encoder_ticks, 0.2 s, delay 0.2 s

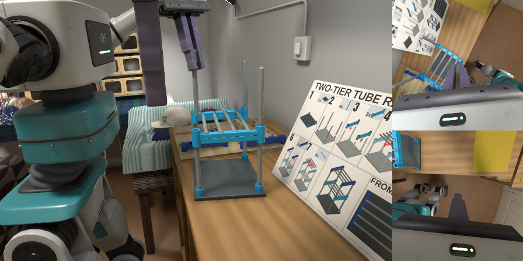R joints 141 80 -105 120 -63 116 -135, 299 -366 341, 0 -1 -100, 0 -100 1, 0. L joints 118 13 -82 102 -70 86 -138, 367 -56 350, 16 -20 -97, -77 -64 0, 11. Torso joints 383. Base. Camera 333 -706 406, 4 95 -32, 100 -6 -6
3657,2955,853,3419,1332,3366,518,0,3389,2195,1110,3203,1250,3029,473,11,383,0,0,2048

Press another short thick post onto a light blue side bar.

3657,2957,853,3419,1332,3366,517,0,3368,2160,1099,3212,1216,2995,475,0,383,0,0,2048
